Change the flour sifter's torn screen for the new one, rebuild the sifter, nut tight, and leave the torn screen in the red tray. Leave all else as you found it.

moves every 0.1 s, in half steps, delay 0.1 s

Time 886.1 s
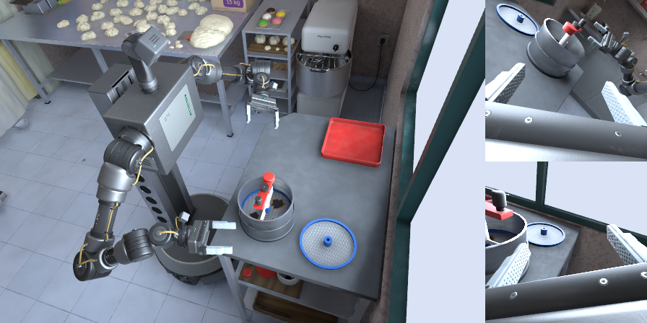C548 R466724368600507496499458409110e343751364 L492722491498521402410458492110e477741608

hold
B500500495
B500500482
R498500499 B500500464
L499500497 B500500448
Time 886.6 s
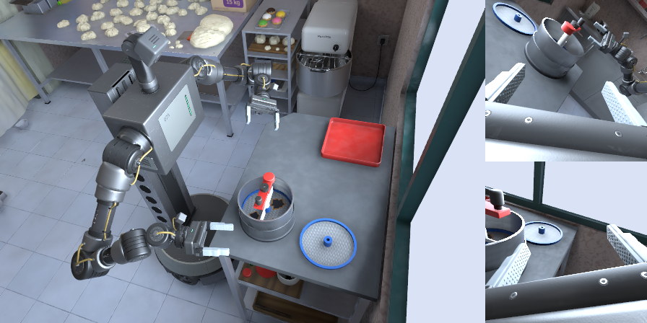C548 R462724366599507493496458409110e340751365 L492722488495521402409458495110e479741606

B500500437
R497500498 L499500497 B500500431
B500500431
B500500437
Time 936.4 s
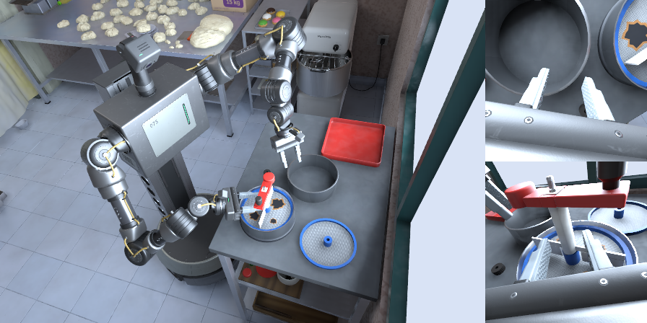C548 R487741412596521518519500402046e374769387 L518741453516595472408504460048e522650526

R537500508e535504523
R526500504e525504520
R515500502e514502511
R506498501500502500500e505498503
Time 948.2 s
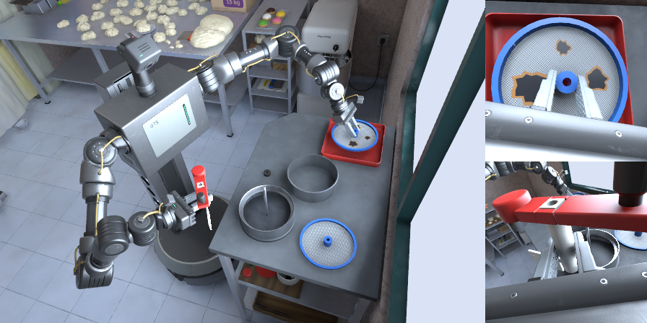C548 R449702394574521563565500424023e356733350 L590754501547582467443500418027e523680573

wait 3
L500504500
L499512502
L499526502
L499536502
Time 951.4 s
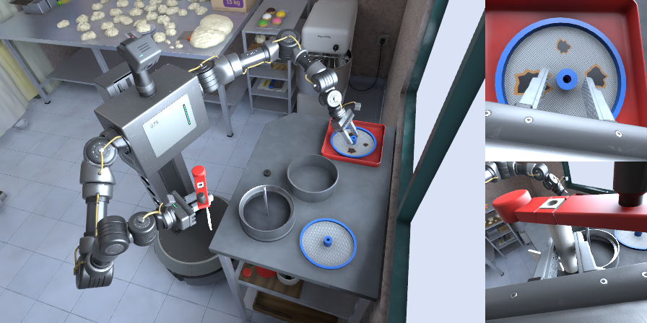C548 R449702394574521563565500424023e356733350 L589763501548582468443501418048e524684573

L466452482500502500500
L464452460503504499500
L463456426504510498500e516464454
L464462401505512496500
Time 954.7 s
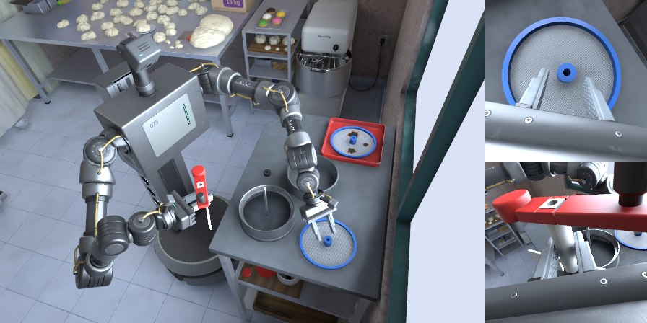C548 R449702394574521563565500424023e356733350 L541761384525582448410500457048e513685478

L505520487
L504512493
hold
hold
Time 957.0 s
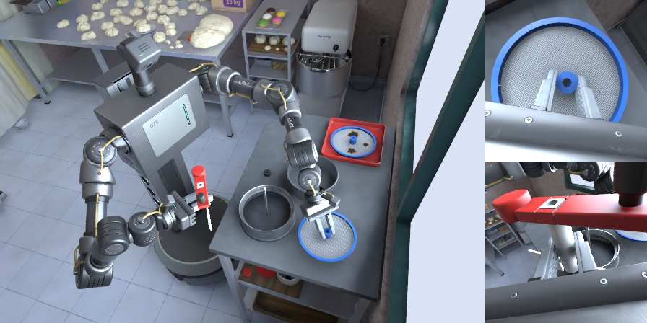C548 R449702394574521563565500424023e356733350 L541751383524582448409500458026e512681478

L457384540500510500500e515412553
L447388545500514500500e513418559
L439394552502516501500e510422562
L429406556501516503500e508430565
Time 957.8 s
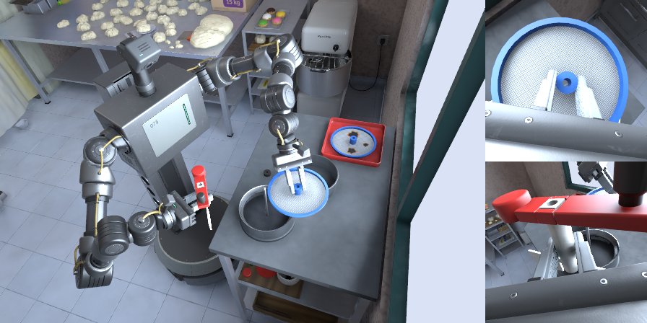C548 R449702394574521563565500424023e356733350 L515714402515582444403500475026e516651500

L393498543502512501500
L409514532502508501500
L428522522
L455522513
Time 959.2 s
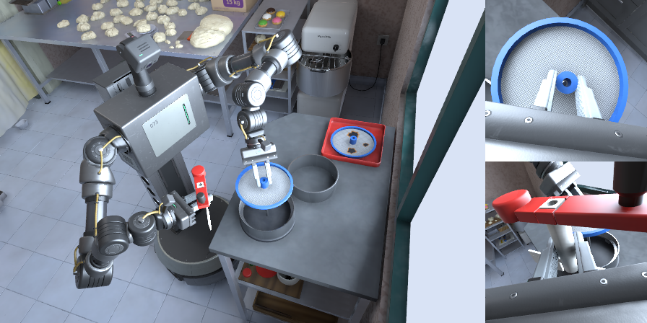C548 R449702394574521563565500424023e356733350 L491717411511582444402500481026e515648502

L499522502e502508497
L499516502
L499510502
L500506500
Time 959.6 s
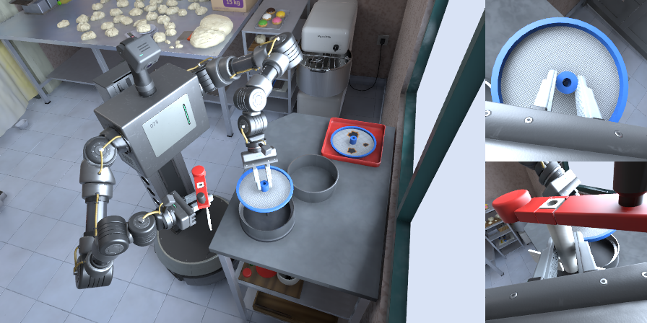C548 R449702394574521563565500424023e356733350 L491722411511582444402500481026e515650501

hold
hold
hold
L499508502
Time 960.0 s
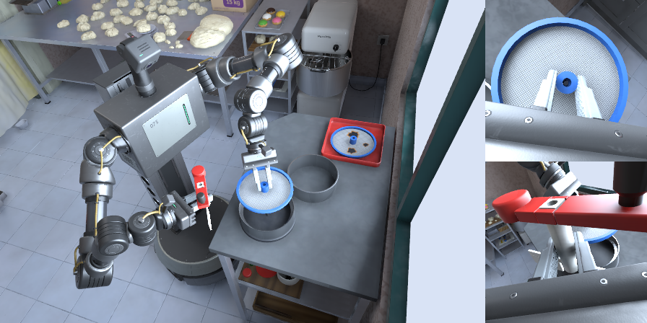C548 R449702394574521563565500424023e356733350 L491723411511582444402500481026e516651500

L499522502
L499546502
L500562500
L500576500
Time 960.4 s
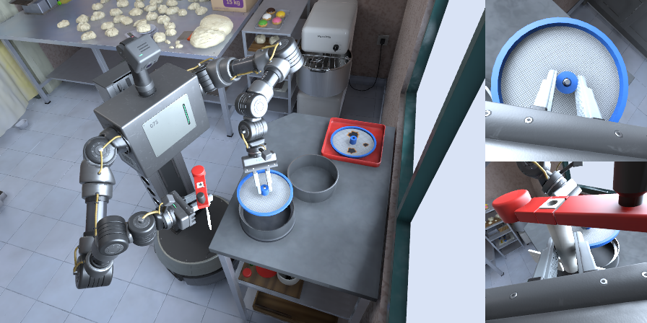C548 R449702394574521563565500424023e356733350 L491729412511582444402500481026e517654499

L500580500
L499580502e512554484
L499574502e510548487
L499560502
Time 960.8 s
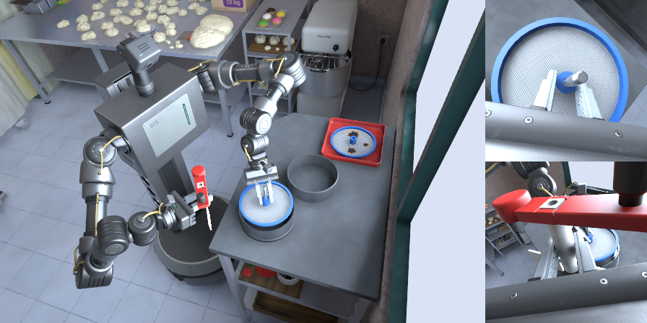C548 R449702394574521563565500424023e356733350 L491745411511582444402500481026e519665496

L499546502
L500526500
L500514500
L499504502
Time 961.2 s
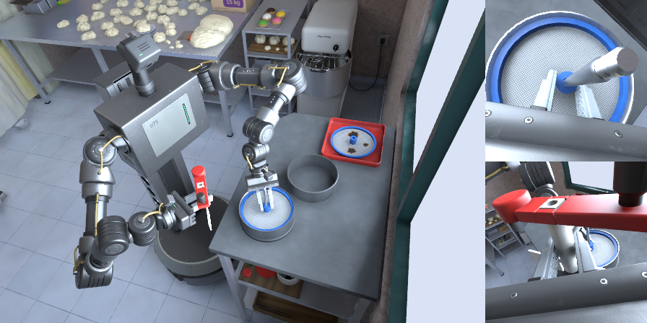C548 R449702394574521563565500424023e356733350 L491753411511582444402500481026e521672494

hold
hold
hold
L500500500500502500521
hold
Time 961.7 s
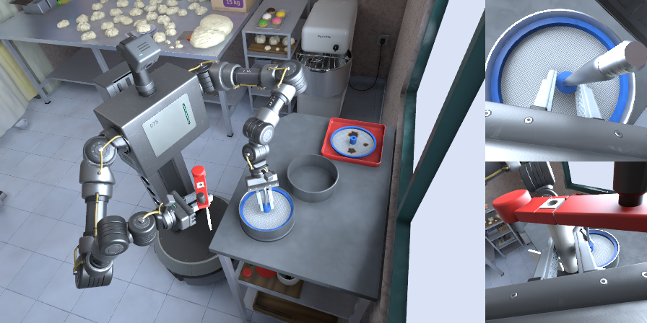C548 R449702394574521563565500424023e356733350 L491754411511582444402500481026e521673494

hold
hold
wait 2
R503498502 L499492506
R511498504500504500500 L497484512500500500494
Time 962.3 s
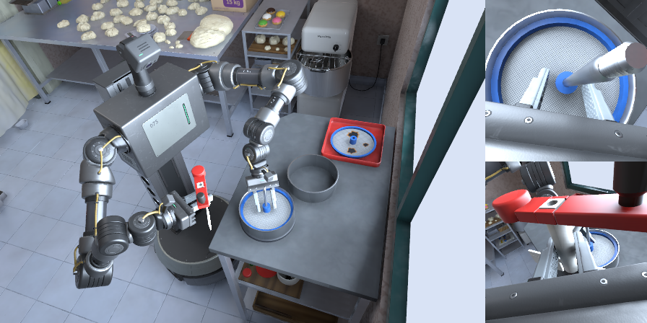C548 R449702394574521563565500424023e356733350 L491754411510582444402500482047e521673494

R531498511500510500500 L498470522502500501500
R553496520500518500500 L501462533502498501482
R581492532500528500500 L511458551506498501500
R602490540498538499500 L524466568511500502500
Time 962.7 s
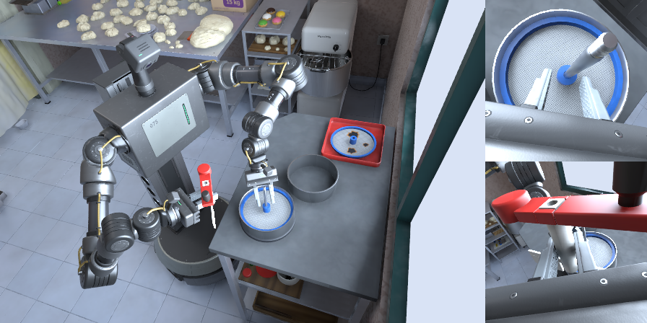C548 R455702396578521559560501420023e361733351 L491749415510582444402500482033e521668498

R617490547498544499500 L546476586517500503500e516466578
R620494549501544498500e624482530 L561488597520500505500e518474590
R612504551501540498500e616484537 L571502599521500503500e522490592
R598516547500534500500 L572512590519502504500e515502584
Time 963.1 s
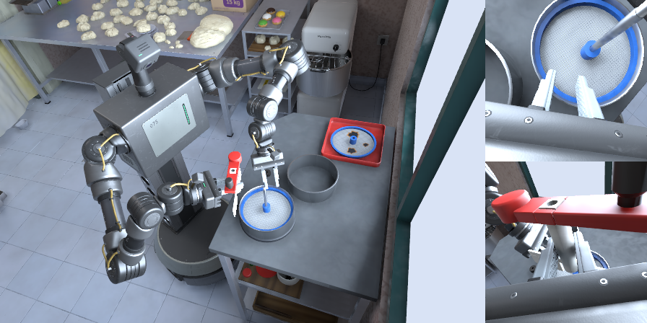C548 R477700405591521535536500407023e383732355 L499743431509588453402500481029e524662512

R577528539500524500500 L562518572515500502500e514512569
R554536530500516500500 L550520553511500502500e510514550
R529538517 L529518529506500501500
R512536507 L514512511
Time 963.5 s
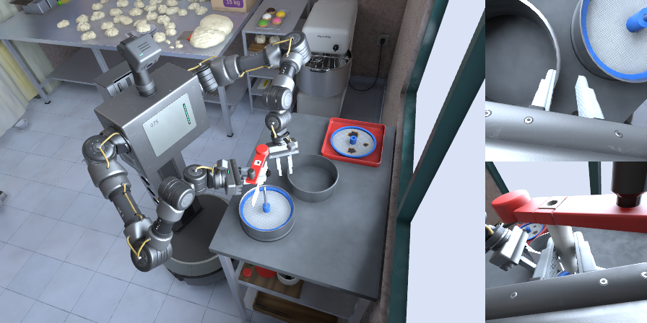C548 R493705413596521519519500402023e399735365 L512747447507592462402500482029e528664527

R502528501 L503506502
R500516500
R500506500
hold
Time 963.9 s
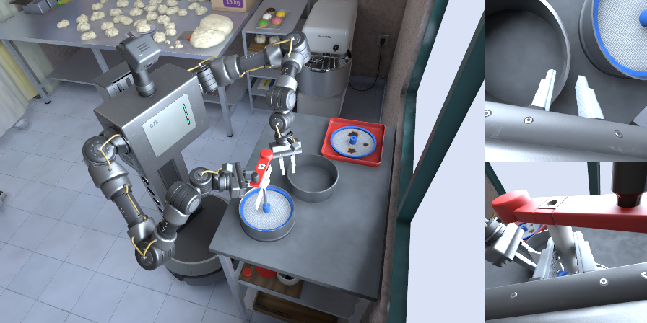C548 R495711414596521518518500402023e398742369 L513748448506593463402500482029e528665529

hold
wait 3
R499502502
R502506501
R502512501
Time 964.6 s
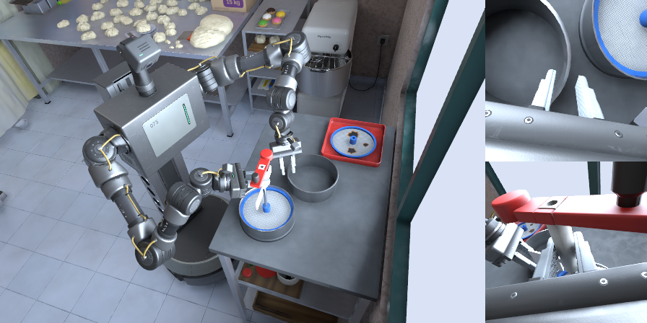C548 R495711414596521518518500402023e398742370 L514748448506593463402500482029e528665529

R502516501
R499520502
R499520502
R498516499
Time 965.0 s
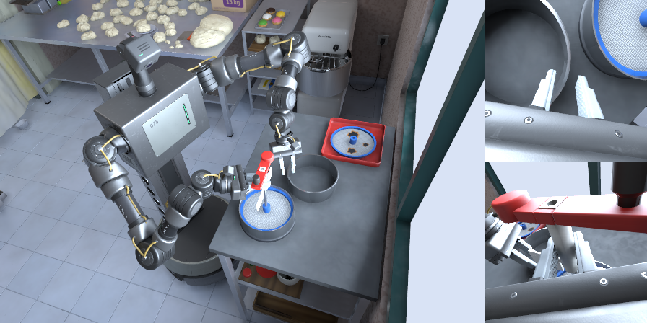C548 R495714414596521518518500402023e397746372 L514748448506593463402500482029e528665529

R500512500
hold
hold
hold
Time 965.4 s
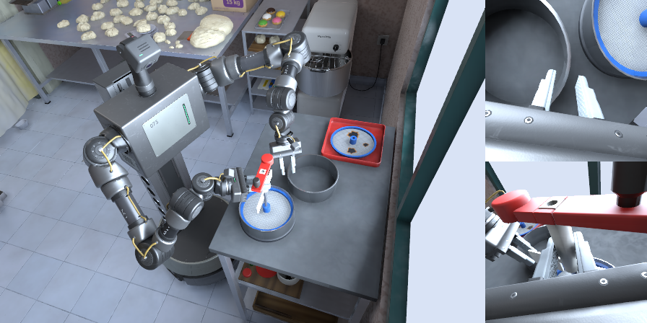C548 R495717414596521518518500402023e395749373 L514748448506593463402500482029e528665529

R498510499
R498524499
R500548500
R500564500
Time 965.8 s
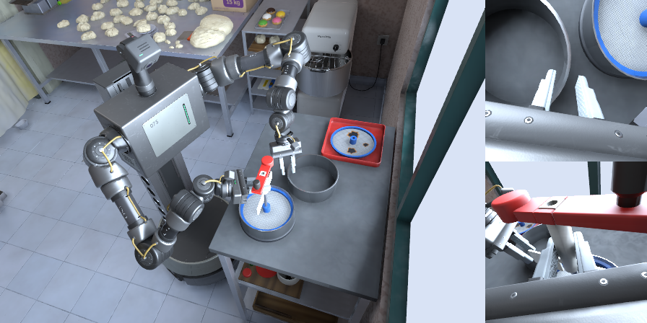C548 R495719414596521518518500402023e394751374 L514748448506593463402500482029e528665529

R499574502
R497574501
R499562502e461550546
R500550500e470538538
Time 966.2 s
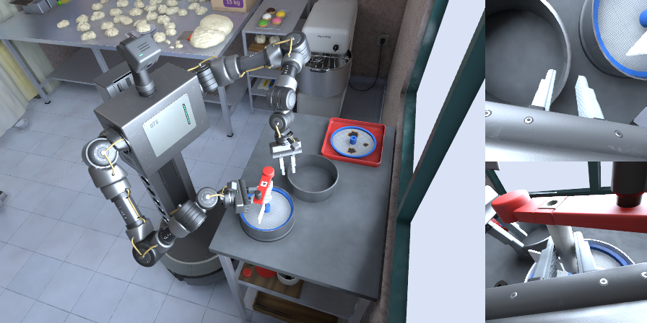C548 R495735414596521518518500402023e385763382 L514748448506593463402500482029e528665529

R500530500
R500516500
hold
hold
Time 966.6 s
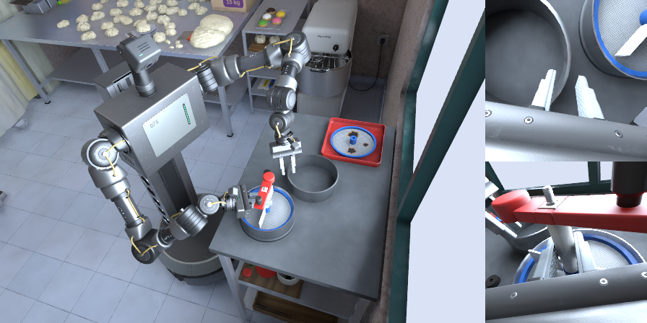C548 R495741414596521518518500402023e381768388 L514748448506593463402500482029e528665529

hold
R500500500500500500523
hold
hold
hold
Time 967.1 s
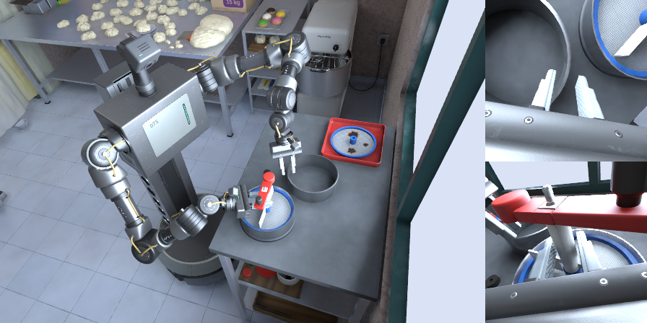C548 R495741414596521518518500402037e381768388 L514748448506593463402500482029e528665529

hold
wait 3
R491500499
R480500498500500500506
R463500492496500502500
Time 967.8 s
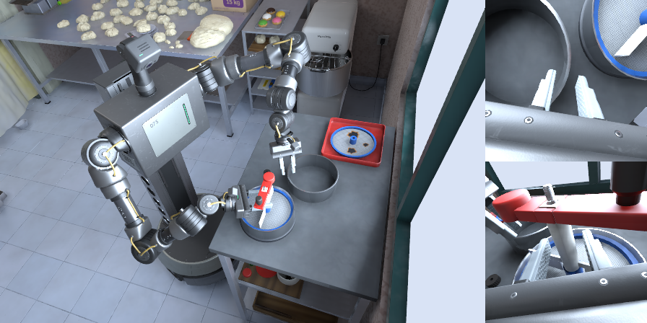C548 R495741414596521518518500402046e380768388 L514748448506593463402500482029e528665529

R447498487492500505514
R429498474481498512500
R419496463470496519509
R419494449457492528500
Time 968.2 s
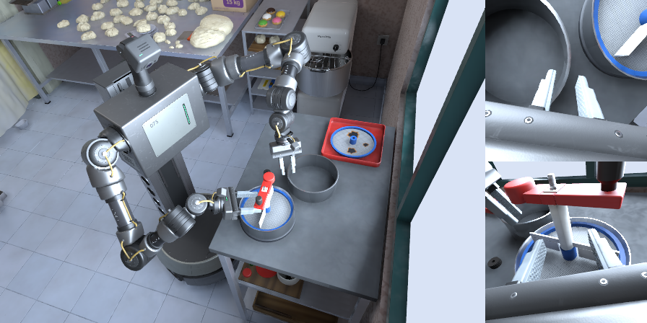C548 R483741410595528516519492402067e374765380 L514748448506593463402500482029e528665529

R424492433448490536506
R429490413442486542500e514302371
R430490399439482547500e500288391
R426496390439476555500e486290419
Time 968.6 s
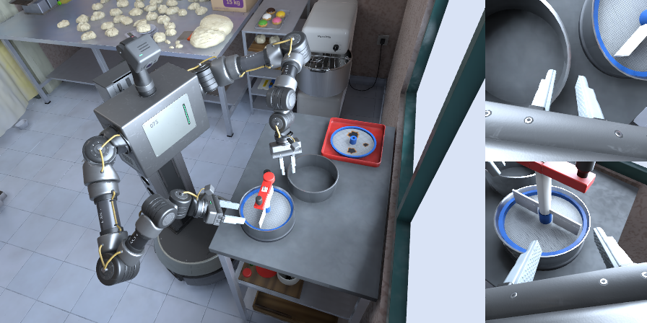C548 R468739396584554508532465412075e373736354 L514748448506593463402500482029e528665529

R424502386442472558500e475308445
R417506385445466560500e468330467
R414510390450464561500e471354483
R422508404458464554500e479378497
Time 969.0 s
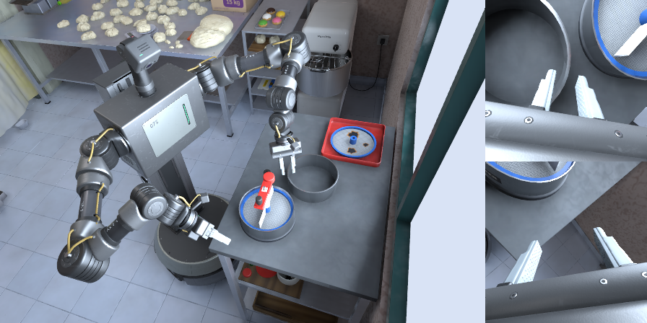C548 R454740377561580497560452435075e368698342 L513748448506593463402500482029e528665529

R433504420467468548500e491400504
R451506442478478536500e499434506
R469500463486486524500e503452507
R484502481493492512500e502478504
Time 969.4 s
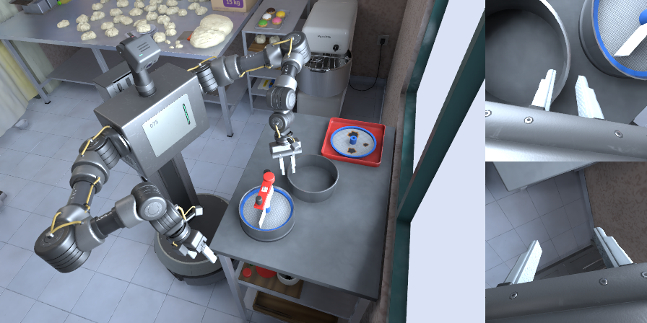C548 R440741360534593487585464461075e365678342 L513748448506593463402500482029e528665529

Re501488503
hold
hold
hold
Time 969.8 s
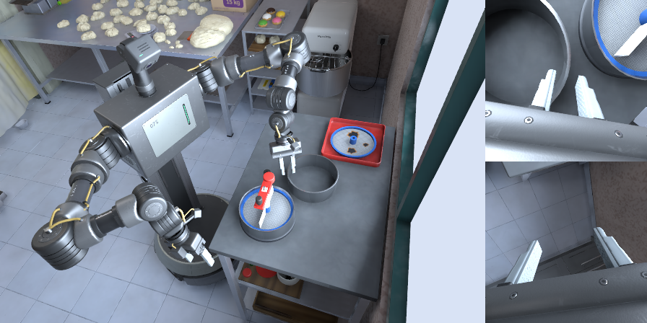C548 R438741358529595485588468466075e365675342 L513748448506593463402500482029e528665529

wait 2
L501508498
L501518494
L502534489
L502544485
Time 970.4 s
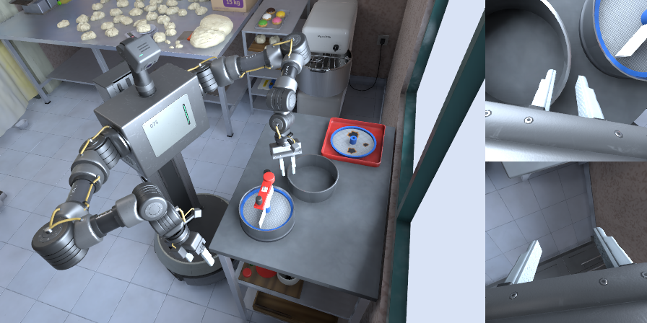C548 R438741358529594485588467466075e365675342 L514749448506593463402500482029e528666528

L500548484
L502542485
L502530489
L502518492
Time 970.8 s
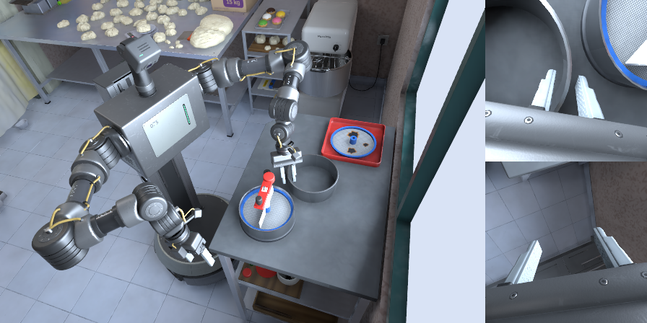C548 R438741358529594485588467465075e365675342 L514759444506593463402499482029e529672524

hold
hold
hold
L500498500501500498470
hold
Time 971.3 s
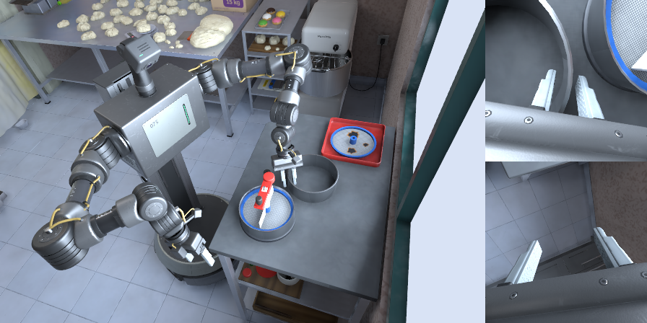C548 R438741358529594485588467465075e365675342 L514761443506593463402500482029e529674523

L499500502500500500500
hold
hold
L500500500
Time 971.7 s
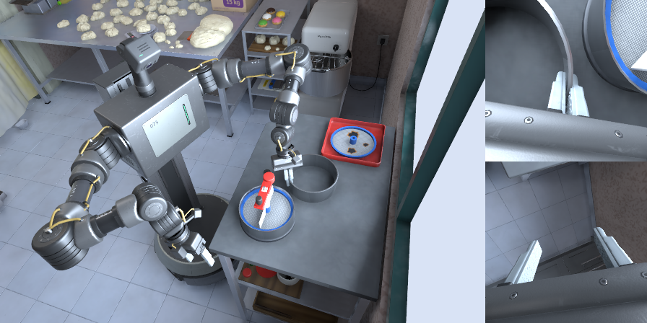C548 R438741358529594485588467465075e365675342 L514761443507593463402500482004e529674523

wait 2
L500494500
L500484500
L500460500500502500500e493466503
L498436499
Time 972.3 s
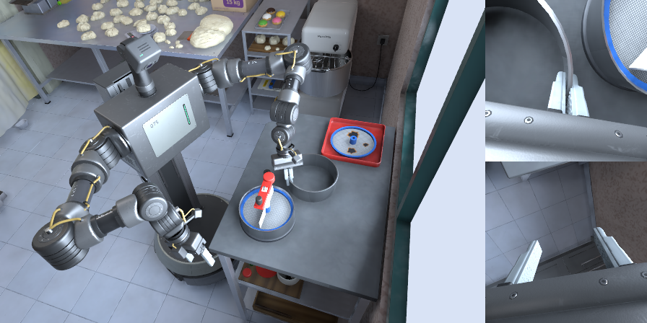C548 R438741358529595485588468465075e365675342 L514759443506593463402499482004e529673523

L497406498499506497500
L494390499500508496500
L491378495499510497500
L486374492501510498500
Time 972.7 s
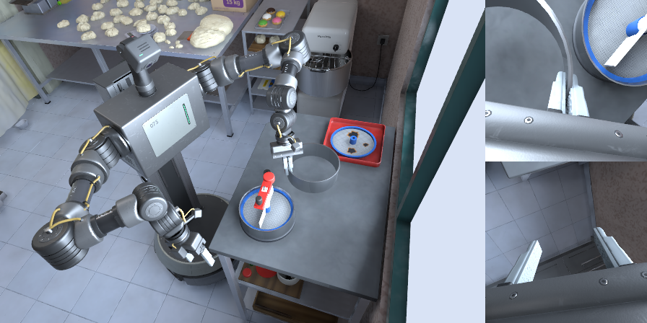C548 R438741358529595485588467465075e365674342 L514744443505593463401499485004e527662526

L479372488501510498500e467420504
L470374484501510498500e463420496
L458384477499508497500e460426485
L444396469499508497500e458434473
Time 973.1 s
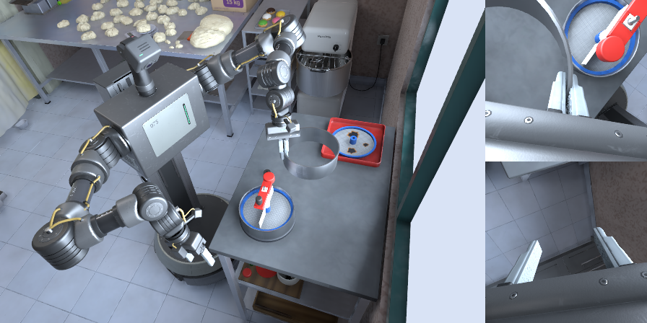C548 R438741358529595485588467465075e365674342 L509716441502593463400499492004e521647527

L430414458499510497500e456440457
L417432448501510498500e455448443
L406456439499510497500e454460428
L400478433499510497500e455470419
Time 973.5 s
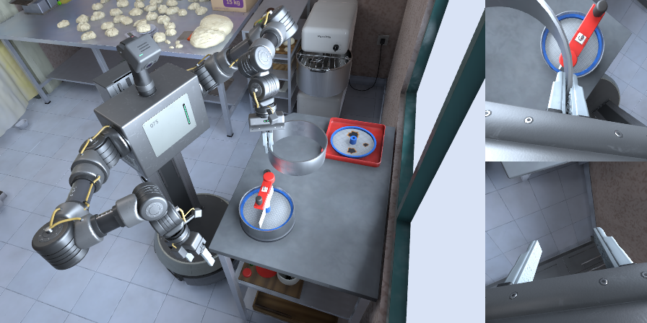C548 R438741358529595485588467465075e365674342 L496701433500593463400499498004e513636519

L401504431499510497500e458484414
L407520433498510499500e461496414
L425538443498508499500e470512421
L441552455500506500500e480520432
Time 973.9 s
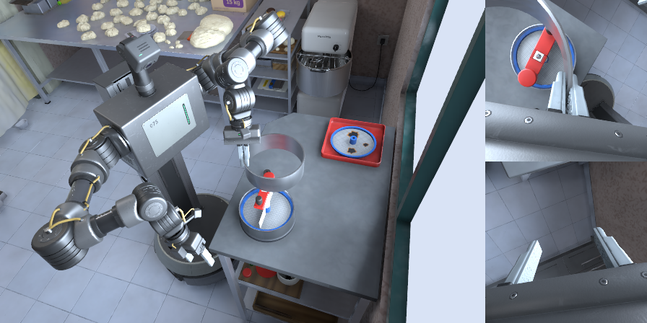C548 R438741358529594485588467465075e365674342 L474702418498593463400499505004e504632502

L463566473
L480576486499502497500
L491584495
L498588499
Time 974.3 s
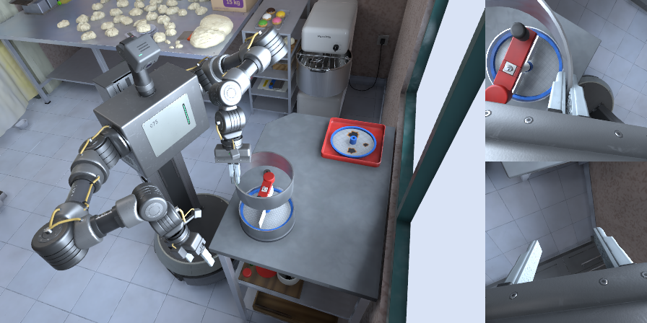C548 R438741358529594485588467465075e365674342 L467714413496593463400499507004e502638490

L501588503
L501582503
L501570503
L499554502e505530484
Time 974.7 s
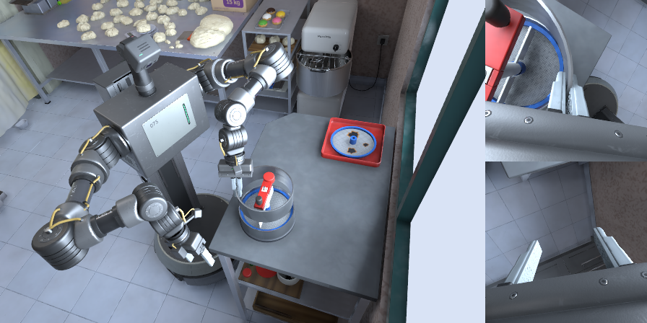C548 R438741358529595485588467465075e365674342 L467734413496593463400499508004e506649485

L499534502e502518489
R499498502 L499520502e500508493
Le498502496
hold
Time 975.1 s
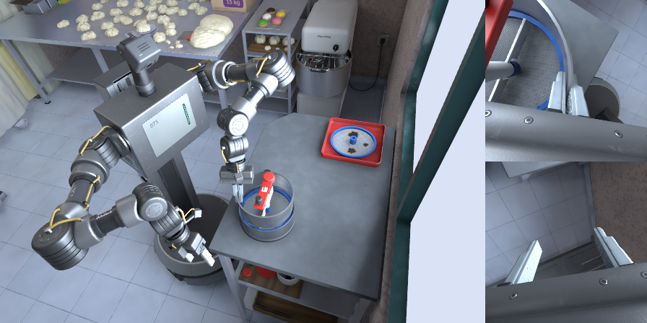C548 R438741358529594485588467465075e365674342 L467740413496593463400499508004e507655482

hold
hold
hold
L500500500499500497500
L500504500
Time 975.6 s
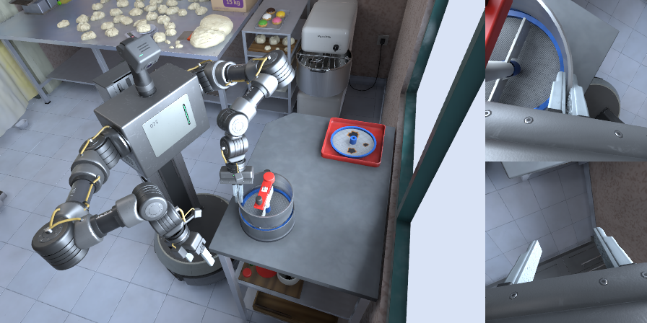C548 R438741358529594485588467465075e365675342 L467741413497593463400499508004e507655482

L500510500
L500514500
L502516501499500497500
L502516501
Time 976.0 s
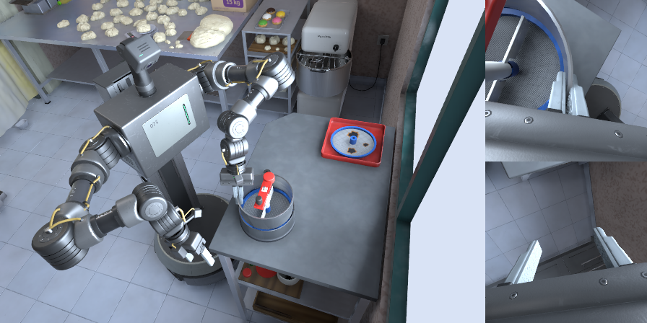C548 R438741358529594485588467465075e365675342 L467743413497593463400500508004e507656481

L499514502
L499508502
L500502500499500497500
hold
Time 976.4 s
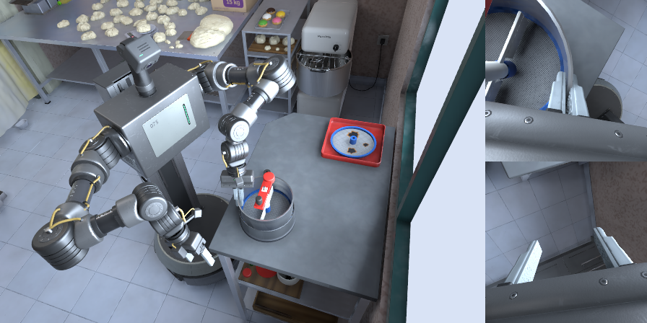C548 R438741358529594485588467465075e365675342 L467746413497593463400500508004e508659481

hold
L502500501500500500526
hold
hold
hold
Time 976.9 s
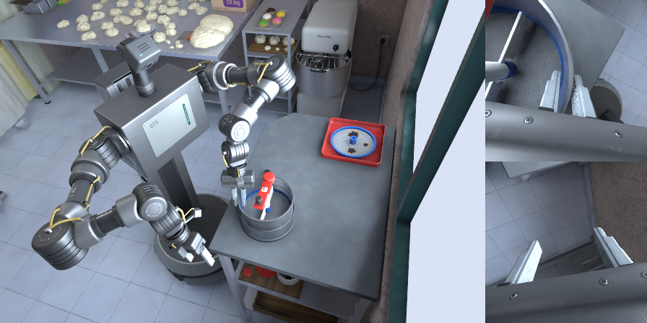C548 R438741358529594485588467465075e365675342 L467746413497593463400500508016e508659481

hold
hold
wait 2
L500492504
L499482509
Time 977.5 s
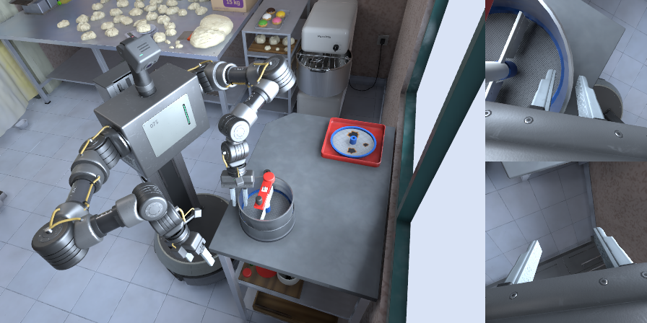C548 R438741358529594485588467465075e365675342 L467746413497593463400500508030e508659481

L501464514
L501450522502496501506
L504440535504484505500
L509438547508470510500e501446545
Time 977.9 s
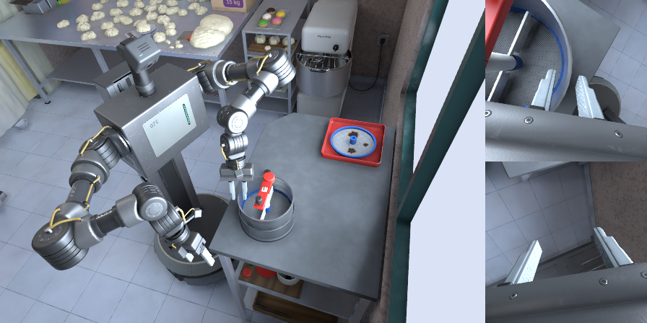C548 R438741358529594485588467465075e365675342 L468738416498593463400500506030e508654484

L517450569513448517500e508452554
L526470585517430522508
L537496602521412524500
L547520612522400525500
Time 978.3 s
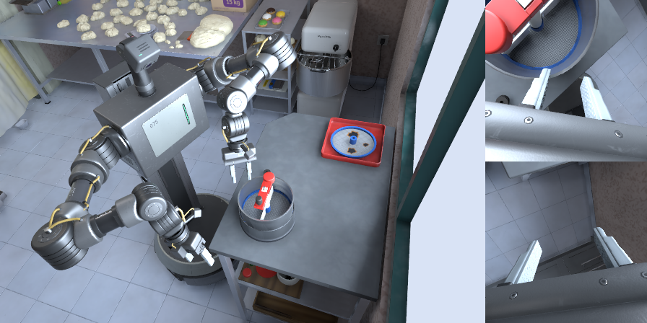C548 R438741358529594485588467465075e365674342 L471730430499596471406489467044e510645494

L556544613523392523500e538520560
L562560607525390520500e537530555
L561574597524392514500e535544539
L558584586524396510500e535556531
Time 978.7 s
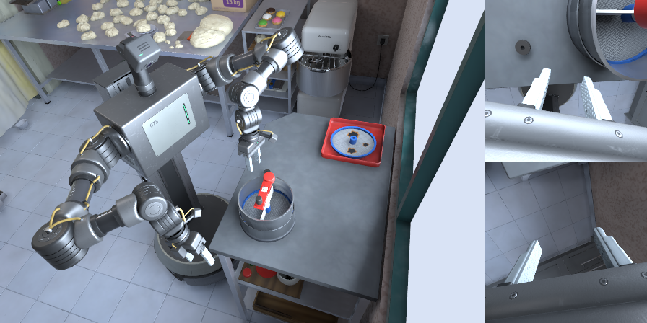C548 R438741358529594485588467465075e365674342 L481737450500599484447486416044e517649506

L549584567519410507500e529558517
L538578549514430504500
L524558531509456501500
L511540516505478499500
